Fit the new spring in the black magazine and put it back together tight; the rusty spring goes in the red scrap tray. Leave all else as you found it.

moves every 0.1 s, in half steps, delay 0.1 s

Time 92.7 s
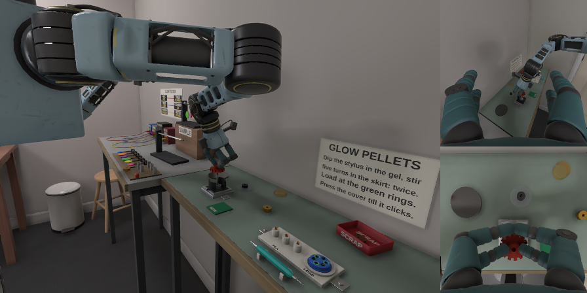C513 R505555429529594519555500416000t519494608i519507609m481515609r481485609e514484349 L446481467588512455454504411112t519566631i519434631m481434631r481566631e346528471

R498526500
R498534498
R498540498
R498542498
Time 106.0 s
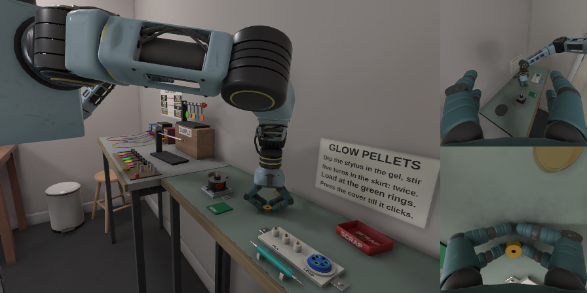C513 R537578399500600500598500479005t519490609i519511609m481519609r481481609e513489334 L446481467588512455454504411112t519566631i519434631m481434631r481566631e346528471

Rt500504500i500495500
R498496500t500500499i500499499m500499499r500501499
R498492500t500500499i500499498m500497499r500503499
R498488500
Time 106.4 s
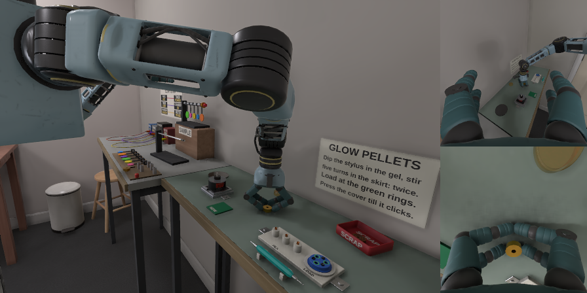C513 R536577400500600500598500479000t519494609i519508609m481519609r481481609e513489334 L446481467588512455454504411112t519566631i519434631m481434631r481566631e346528471

R498482498t500502499i500498499m500497499r500504499
R496470498i500498499m500497499r500503499
R496460500
R498458500
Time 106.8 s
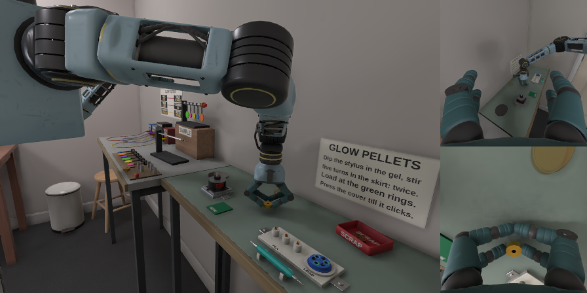C513 R536574399501600500598499480000t519494609i519507609m481518609r481482609e513488333 L446481467588512455454504411112t519566631i519434631m481434631r481566631e346528471

R498464500
hold
R498490500
hold
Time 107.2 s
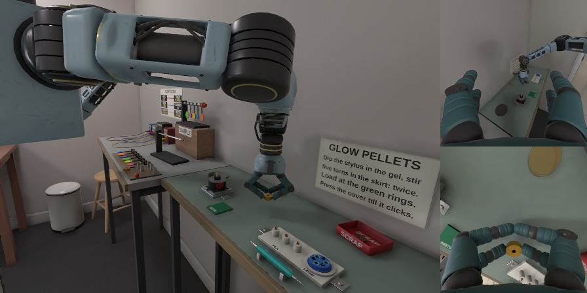C513 R536568399501600500598499479000t519494609i519507609m481518609r481482609e513486331 L446481467588512455454504411112t519566631i519434631m481434631r481566631e346528471

hold
hold
R498488498
R496474500e502486502
R491452505500496500500
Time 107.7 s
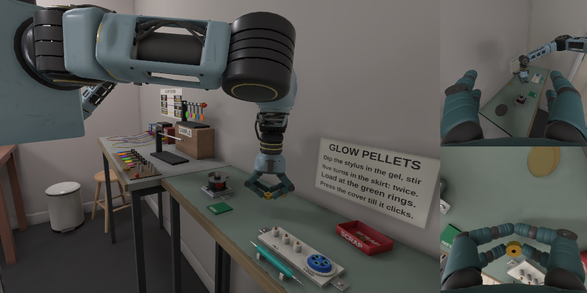C513 R536567400501600500598500479000t519494609i519507609m481518609r481482609e513486331 L446481467588512455454504411112t519566631i519434631m481434631r481566631e346528471

R478436514500490500500
R451444536500474500500
R422462559500456502500
R402484575500444502500
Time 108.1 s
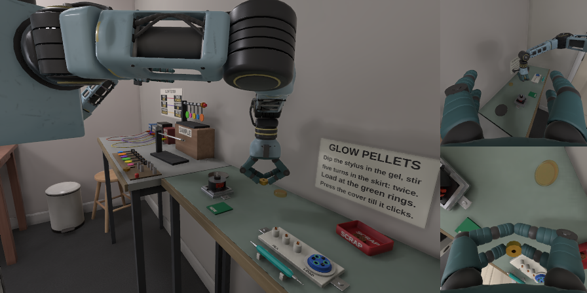C513 R529557405501600500600499494000t519494609i519507609m481518609r481482609e513482333 L446481466588512455454504411112t519566631i519434631m481434631r481566631e346528471

R394498580500440502500
R392504580500440500500
R392504578500440500500e498496586
R403504569500446500500
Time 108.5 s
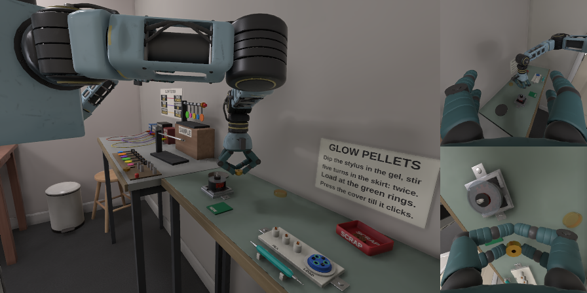C513 R510557420500600500595500531000t519494609i519507609m481518609r481482609e514482346 L446481467588512455454504411112t519566631i519434631m481434631r481566631e346528471

R418502559502454500500
R441502541502468502500
R463502526502478502500
R481500510
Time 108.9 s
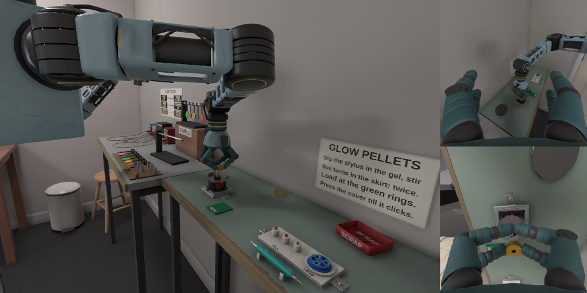C513 R498558430500600500585500553000t519494609i519507609m481518609r481482609e512482357 L445481467588512455454504411112t519566631i519434631m481434631r481566631e346528471

hold
hold
hold
R500504498
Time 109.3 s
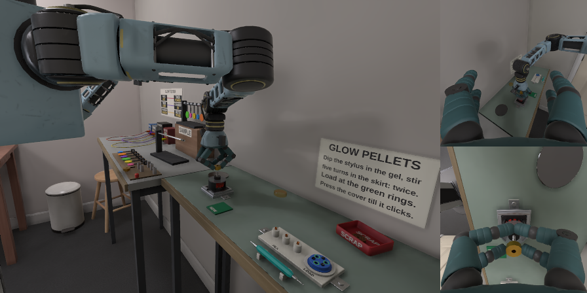C513 R497558430500600500584500554000t519494609i519507609m481518609r481482609e512482357 L446481467588512455454504411112t519566631i519434631m481434631r481566631e346528471

R500508498
R500512498
R500514498
R500514498
